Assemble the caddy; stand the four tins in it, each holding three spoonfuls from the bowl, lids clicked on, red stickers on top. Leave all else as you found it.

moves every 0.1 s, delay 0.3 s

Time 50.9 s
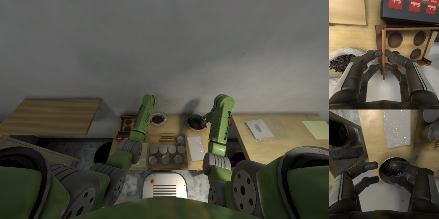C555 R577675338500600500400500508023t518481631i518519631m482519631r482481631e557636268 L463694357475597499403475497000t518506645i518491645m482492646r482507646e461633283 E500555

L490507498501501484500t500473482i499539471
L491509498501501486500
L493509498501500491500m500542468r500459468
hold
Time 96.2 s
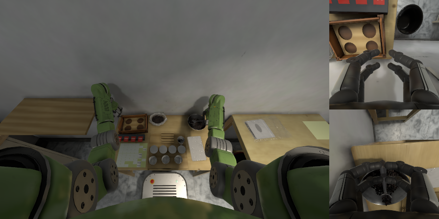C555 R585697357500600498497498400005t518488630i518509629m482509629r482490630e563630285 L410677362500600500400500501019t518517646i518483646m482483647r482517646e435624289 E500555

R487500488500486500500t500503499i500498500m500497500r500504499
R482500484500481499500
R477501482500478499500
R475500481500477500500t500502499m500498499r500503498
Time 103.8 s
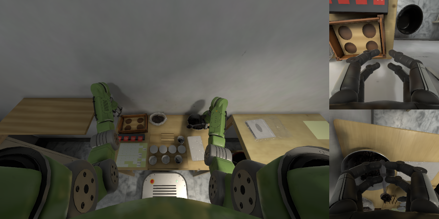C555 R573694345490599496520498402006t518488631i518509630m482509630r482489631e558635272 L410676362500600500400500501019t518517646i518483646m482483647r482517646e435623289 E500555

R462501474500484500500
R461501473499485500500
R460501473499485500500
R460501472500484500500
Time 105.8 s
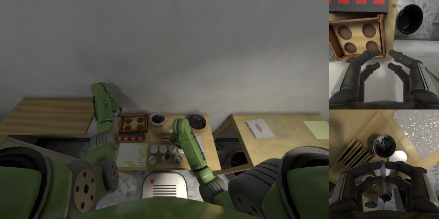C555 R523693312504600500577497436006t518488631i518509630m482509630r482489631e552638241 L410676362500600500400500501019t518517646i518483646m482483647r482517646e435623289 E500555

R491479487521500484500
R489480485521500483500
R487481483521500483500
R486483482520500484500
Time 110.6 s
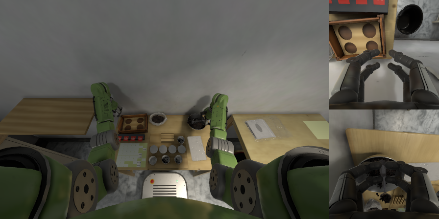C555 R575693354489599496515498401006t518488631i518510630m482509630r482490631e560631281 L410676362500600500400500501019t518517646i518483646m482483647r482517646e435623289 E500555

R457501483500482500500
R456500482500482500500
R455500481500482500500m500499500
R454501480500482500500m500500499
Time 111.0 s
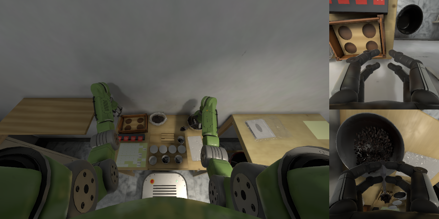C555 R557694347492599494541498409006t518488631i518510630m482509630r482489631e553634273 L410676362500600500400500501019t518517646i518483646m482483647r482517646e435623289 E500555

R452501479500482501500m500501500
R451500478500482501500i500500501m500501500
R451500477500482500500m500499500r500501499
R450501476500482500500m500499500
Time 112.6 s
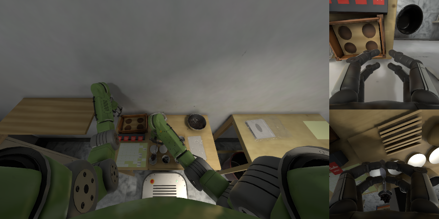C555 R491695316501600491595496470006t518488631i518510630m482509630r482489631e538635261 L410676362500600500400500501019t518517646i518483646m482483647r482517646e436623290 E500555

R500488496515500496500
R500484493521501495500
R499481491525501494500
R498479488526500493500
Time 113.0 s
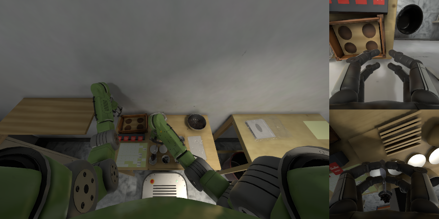C555 R491693316502600498595497470006t518488631i518510630m482509630r482489631e539636257 L410676362500600500400500501019t518517646i518483646m482483647r482517646e436623289 E500555

R497479485526500493500
R496479484526500493500
R496479482526500492500
R495481479526500492500
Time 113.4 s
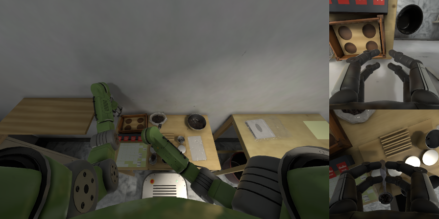C555 R490685314511594533595500469006t518488631i518510631m482509630r482489631e546637247 L410676362500600500400500501019t518517646i518483646m482483647r482517646e435623290 E500555

R494483477525500493500
R495487479522500494500
R497490484517501495500
R500486494507501498500
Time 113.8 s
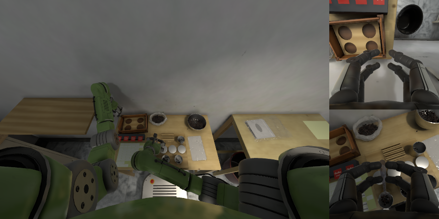C555 R488677307519576562595501469006t518488631i518510631m482509630r482489631e549637244 L410676362500600500400500501019t518517646i518483646m482483647r482517646e435623290 E500555

R505480505499501500500
R519478517496505501500
R535482526496511501500
R552489532498518500500
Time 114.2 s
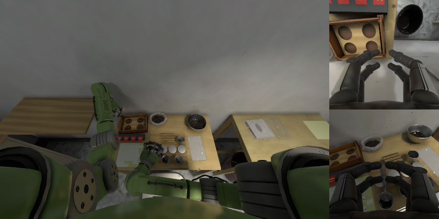C555 R487671302523559578595503469006t518488631i518510631m482509630r482489631e549637244 L410676362500600500400500501019t518517646i518483646m482483647r482517646e436623290 E500555

R565496535500523499500
R571499537501525499500
R571499537501525499500
R570500536501525498500
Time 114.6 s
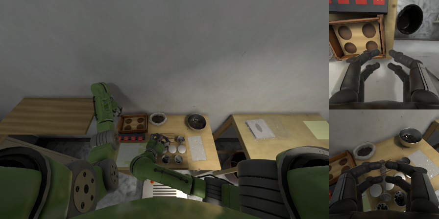C555 R504663314536563569587502452006t518488631i518510631m482509630r482489631e553635243 L410676362500600500400500501019t518517646i518483646m482483647r482517646e435623290 E500555

R569500535501525498500
R568499534501525499500
R567499534501525499500
R566499533501525498500
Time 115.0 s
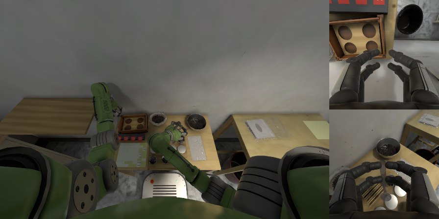C555 R531663328556563554568502427006t518488631i518510631m482509630r482489631e552635243 L410676362500600500400500501019t518517646i518483646m482483647r482517646e435623290 E500555

R565499533501525498500
R563499533501525499500
R560501531501524499500
R552507527501521500500
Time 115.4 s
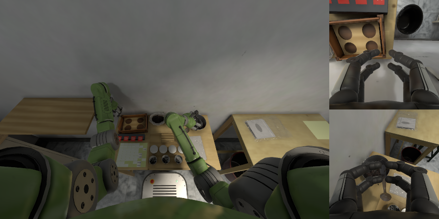C555 R559663342573562530537501407006t518488631i518510631m482509630r482489631e546636254 L410676362500600500400500501019t518517646i518483646m482483647r482517646e435623290 E500555

R541516520501516501500
R526530511501509503500
R513541503501503504500
R506539499501500504500
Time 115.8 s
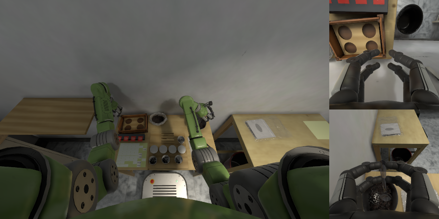C555 R586665355579561501500501400006t518488631i518510631m482509630r482489631e547631279 L410676362500600500400500501019t518517646i518483646m482483647r482517646e435623289 E500555

R503531499501499505500i500500499
R499526499501499513500
R496527499501500522500
R492524499501500525500i500499500r500502499
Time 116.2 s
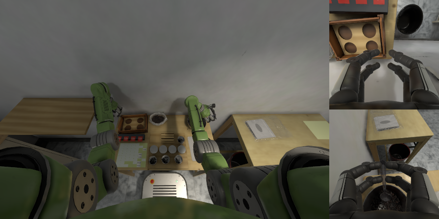C555 R592681357576565496494502400006t518488631i518510631m482509630r482489631e548633282 L410676362500600500400500501019t518517646i518483646m482483647r482517646e435623289 E500555

R489521499501499524500t500502499i500498499m500498499r500503498
R490515499500499522500
R493509499500500519500
R496504499501500517500
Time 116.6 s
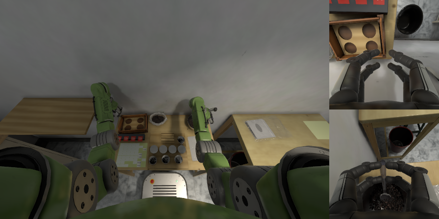C555 R590691357558581497494501400006t518488631i518510630m482509630r482489631e552633282 L410676362500600500400500501019t518517646i518483646m482483647r482517646e435623289 E500555

R498501499501500516500
R500500499500500517500
R501499499500500518500
R504498499500500519500
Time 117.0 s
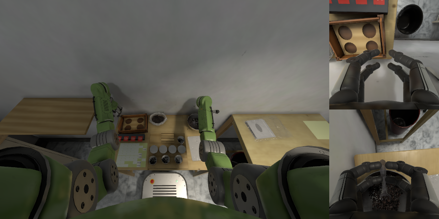C555 R585696357530595498494499400006t518488631i518510630m482509630r482489631e556633282 L410676362500600500400500501019t518517646i518483646m482483647r482517646e435623289 E500555

R506497499500500520500
R506492499501500517500
R505489498501500513500i500499500m500499500r500503499
R500492496500496507500
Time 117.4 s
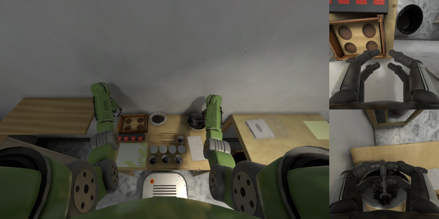C555 R585696357507600497495498400006t518488631i518510630m482509630r482489631e561631284 L410676362500600500400500501019t518517646i518483646m482483647r482517646e435623289 E500555

R494497492500491502500
R486500487500485500500t500501499r500502499
R482500485500481499500m500499500
R478501482500479499500
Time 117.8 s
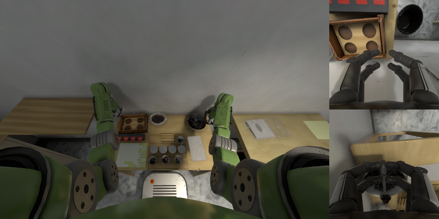C555 R585693356488599497499497400005t518489631i518510630m482509630r482490631e565629284 L409676362500600500400500501019t518517646i518483646m482483647r482517646e435623289 E500555

R475501481500477500500
R472501480500477500500
R471500479500477500500
R468501477500477500500r500501499
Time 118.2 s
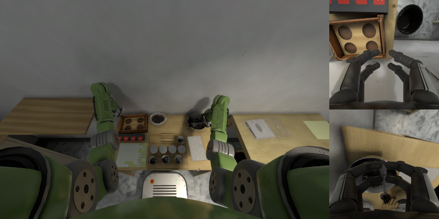C555 R579693351490599495523498403005t518489631i518510630m482509630r482490631e562631280 L410676362500600500400500501019t518517646i518483646m482483647r482517646e435623289 E500555

R466501476500476500500
R464501475500477500500i500500501
R463500474500477500500
R462501472500477500500
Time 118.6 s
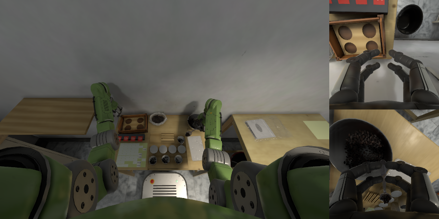C555 R566694342493599493554498416005t518489631i518510630m482509630r482490631e556633270 L410676362500600500400500501019t518517646i518483646m482483647r482517646e435623289 E500555

R461501470500477500500m500500499
R462501470500478500500
R464501471500480500500
R472501476500485501500
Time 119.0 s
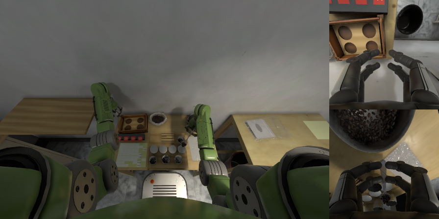C555 R551694331497600491580497440006t518488631i518510630m482509630r482489631e551635259 L410676362500600500400500501019t518517646i518483646m482483647r482517646e435623289 E500555

R481500484500490501500
R491500492
hold
hold
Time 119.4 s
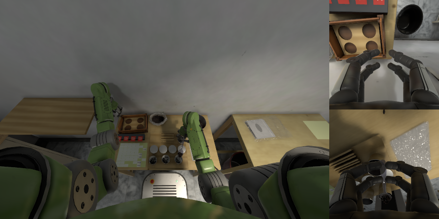C555 R535695319500600492594497467006t518488631i518510630m482510630r482490631e550635248 L410676362500600500400500501019t518517646i518483646m482483647r482517646e435623290 E500555

hold
hold
R500494497507499498500
R499489496515498496500
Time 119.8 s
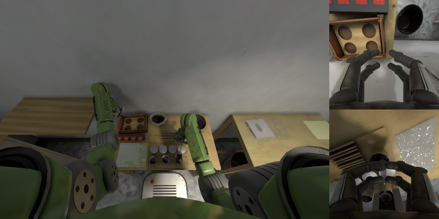C555 R534695318500600491595497469006t518488631i518510630m482510630r482490631e550635247 L410676362500600500400500501019t518517646i518483646m482483647r482517646e435623290 E500555

R497485493521498494500
R497482491524499493500
R497479488525499493500m500499500
R497478486526500493500
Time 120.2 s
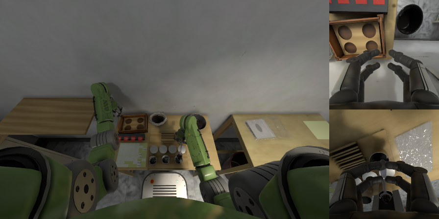C555 R533693317503600502595498470006t518488631i518510630m482510630r482490631e551636241 L410676362500600500400500501019t518517646i518483646m482483647r482517646e435623289 E500555

R496479483526500493500
R496481481526500493500
R495482479526500493500
R495483478525500493500
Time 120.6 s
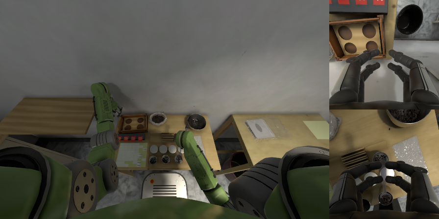C555 R532684314513592537595498470006t518488631i518510631m482510630r482490631e562634224 L410676362500600500400500501019t518517646i518483646m482483647r482517646e435623290 E500555

R495487480522500494500
R496490485517500495500
R498486495
R502480505500501500500
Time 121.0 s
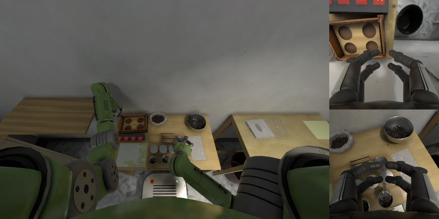C555 R530675307521571567595500470006t518488631i518510631m482510630r482489631e583630225 L410676362500600500400500501019t518517646i518483646m482483647r482517646e435623290 E500555

R513479517497506501500
R525481527497513501500
R537488536498521500500
R546495542500526499500
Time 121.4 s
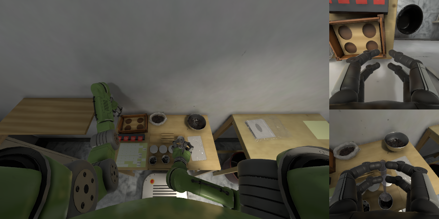C555 R529669304524560576595501470006t518488631i518510631m482510630r482489631e587629231 L410676362500600500400500501019t518517646i518483646m482483647r482517646e435623290 E500555

R550499544501529499500
R550499544501530499500
R549499542501530499500
R548499541501531499500
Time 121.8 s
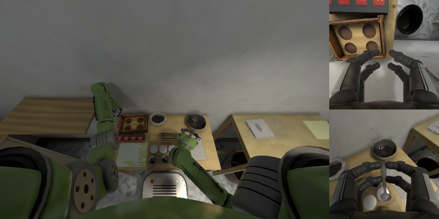C555 R547664322546562563581500441006t518488631i518510631m482510630r482489631e565634225 L410676362500600500400500501019t518517646i518483646m482483647r482517646e435623290 E500555

R546499540501531499500
R544499539501530499500
R542499538500530499500
R539500537500528499500
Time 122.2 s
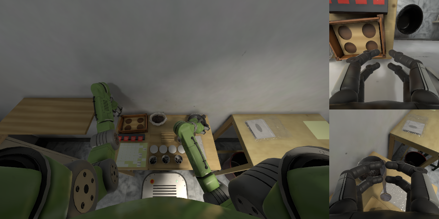C555 R569663339569562538548500412006t518488631i518510631m482510630r482489631e550638247 L410676362500600500400500501019t518517646i518483646m482483647r482517646e435623290 E500555

R531507530501523497500
R522517520501517496500
R513528509501509494500
R506534502501503494500
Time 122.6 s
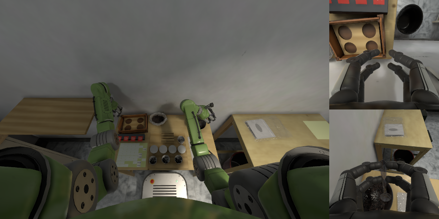C555 R584664352579561509512500401006t518488631i518510631m482510630r482489631e547634270 L410676362500600500400500501019t518517646i518483646m482483647r482517646e435623289 E500555

R502531499501500495500
R501524499
R502520499500499508500
R503520499500499519500
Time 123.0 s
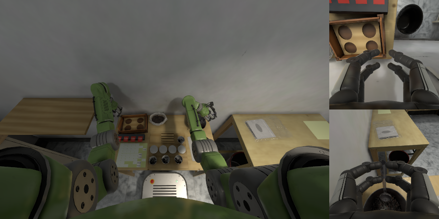C555 R591676357585553496495500400006t518488631i518510631m482510630r482489631e546632283 L410676361500600500400500501019t518517646i518483646m482483647r482517646e435623289 E500555

R501520498501499525500
R496521498501500527500
R491521499500500526500
R489519500500500524500
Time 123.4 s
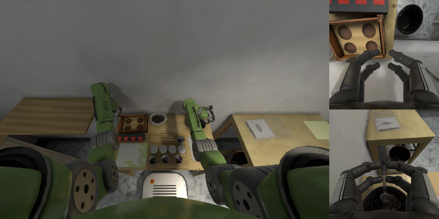C555 R592684357578562496496500400006t518488631i518510631m482510630r482489631e548633283 L410676362500600500400500501019t518517646i518483646m482483647r482517646e436623289 E500555

R490514500501500521500
R493508499501500518500
R496503499501500517500
R498500499500500516500
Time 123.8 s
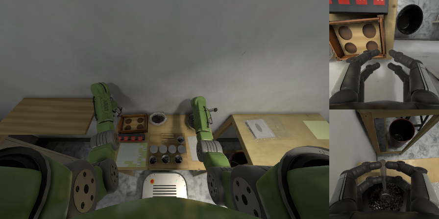C555 R588693358550586497496499400006t518488631i518510631m482510630r482489631e552633283 L410676362500600500400500501019t518517646i518483646m482483647r482517646e435623290 E500555

R500499499500500517500i500499499
R501500499500500518500
R504499499501500519500r500502499
R506497499501500520500i500498499m500498499r500503499
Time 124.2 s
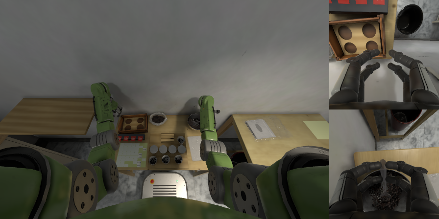C555 R585696358524597497496498400006t518488631i518510631m482510631r482489631e558632283 L410676362500600500400500501019t518517646i518483646m482483647r482517646e435623289 E500555

R506493499500500517500
R505490498500500512500
R497492492500497507500
R488497485500494502500
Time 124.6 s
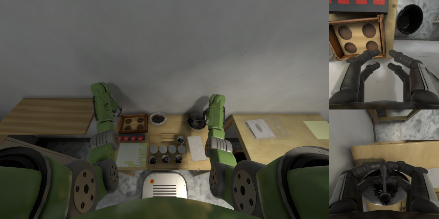C555 R585696357496600498497498400006t518488631i518510630m482510631r482489631e565629286 L410676362500600500400500501019t518517646i518483646m482483647r482517646e435623289 E500555

R479500478500490499500
R474501473500488499500
R471502470500487499500
R470502469500487499500
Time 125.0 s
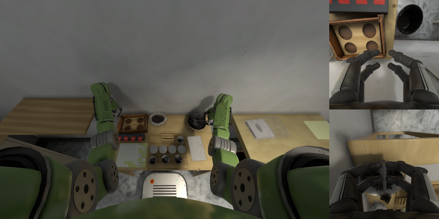C555 R583694354488599497501497400006t518488631i518510630m482510631r482490631e564630283 L409676362500600500400500501019t518517646i518483646m482483647r482517646e435623289 E500555

R470502469500487499500
R471502471500487499500r500502499
R477502477499490500500
R484501484499493500500
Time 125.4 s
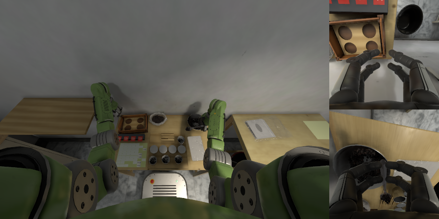C555 R572694343491600496520498402006t518488631i518510630m482510631r482490631e558635270 L410676362500600500400500501019t518517646i518483646m482483647r482517646e435623289 E500555

R491500492
hold
hold
R501500499
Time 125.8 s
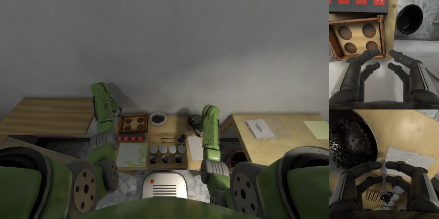C555 R562695333494600495535498406006t518488631i518510630m482510631r482490631e553637260 L410676362500600500400500501019t518517646i518483646m482483647r482517646e435623290 E500555

hold
hold
R499494498503499493500
R497489498506499486500
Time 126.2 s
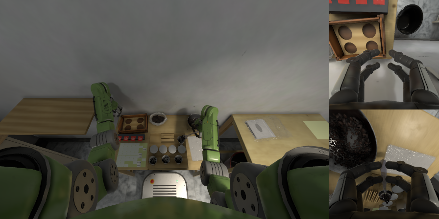C555 R561695333493600495535497406006t518488631i518510630m482510631r482490631e553637260 L410676362500600500400500501019t518517646i518483646m482483647r482517646e435623289 E500555

R494484497508500480500
R492481496509500477500
R489479495510500475500
R488478495510500475500
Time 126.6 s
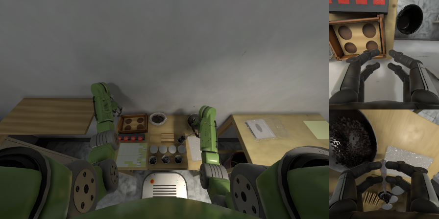C555 R561693332503600499536498407006t518488631i518510630m482510631r482490631e552637256 L410676362500600500400500501019t518517646i518483646m482483647r482517646e435623289 E500555

R486479494510500475500i500499500
R483480492510500475500
R481481491509500476500
R480483491509500476500
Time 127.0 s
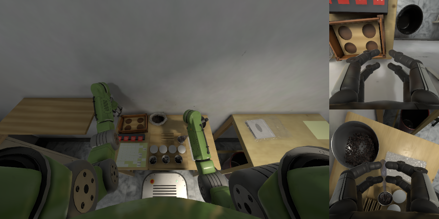C555 R557683331542590514535499406006t518488631i518510630m482510631r482490631e550637247 L410676362500600500400500501019t518517646i518483646m482483647r482517646e435623290 E500555

R481488491508500479500t500501500m500499500
R485490493506500484500r500501499
R496485498
R508479503500501501500
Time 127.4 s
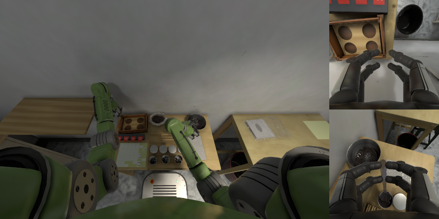C555 R551675328567570525535500406006t518488631i518510630m482510631r482490631e549636247 L410676362500600500400500501019t518517646i518483646m482483647r482517646e435623290 E500555

R524479512498504504500
R537482521498508503500
R548489531500512501500
R555496537500515499500t500500499
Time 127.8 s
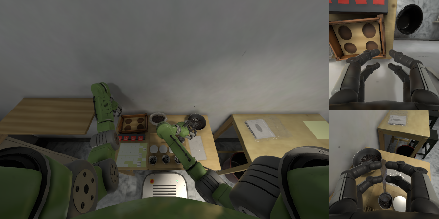C555 R548668328575560528535501406006t518489631i518510631m482510631r482490631e548635248 L410676362500600500400500501019t518517646i518483646m482483647r482517646e436623290 E500555

R559499540500517499500
R557499539501516498500
R549505532501513497500
R539514524501510496500
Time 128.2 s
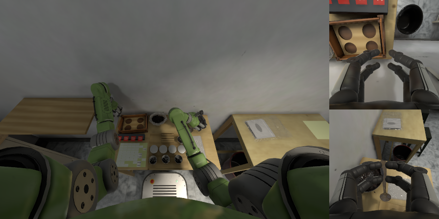C555 R567664340577562514519500402006t518488631i518510631m482510631r482490631e545634259 L410676362500600500400500501019t518517646i518483646m482483647r482517646e435623290 E500555

R523527513502506495500
R509535504502502494500
R502534499501499495500r500502499
R500527498
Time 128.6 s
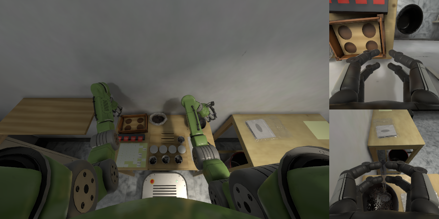C555 R589667354582558497496500400006t518488631i518510631m482509631r482489631e547631279 L410676362500600500400500501019t518517646i518483646m482483647r482517646e435623289 E500555

R502522495500499507500
R505520491500500518500
R504519492501500524500
R500519494501500525500
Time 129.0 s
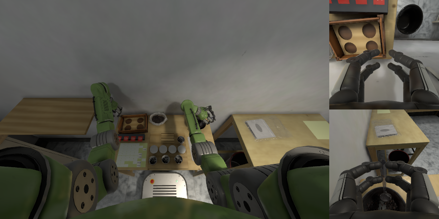C555 R590679354585553497496501400006t518488631i518510631m482509631r482489631e546633280 L410676362500600500400500501019t518517646i518483646m482483647r482517646e435623289 E500555

R494519499500500524500
R491518503500500522500t500501499m500499499
R491514506500500520500i500499499
R493509505501500519500
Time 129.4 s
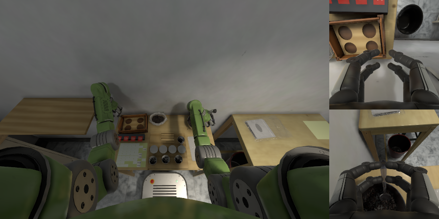C555 R591688352566575497496500400006t518488631i518510631m482510631r482490631e550635277 L410676362500600500400500501019t518517646i518483646m482483647r482517646e435623289 E500555

R495504504501500518500t500502499i500498499m500498499r500502499
R497503503501500518500m500497499r500503499
R499501502500500519500t500503499i500497498r500504498
R501500502500500519500
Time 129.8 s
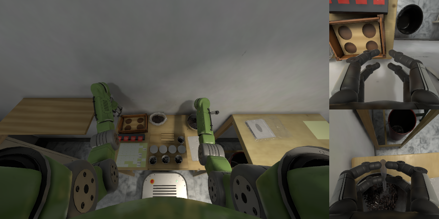C555 R586695354537593497496498400006t518488630i518510631m482510631r482490631e555633279 L410676362500600500400500501019t518517646i518483646m482483647r482517646e435623289 E500555

R504498503501500519500t500502499r500503498
R506497502501500520500i500498499m500498499r500502499
R506492501501500517500
R504489498500499512500t500501499i500499499m500499499
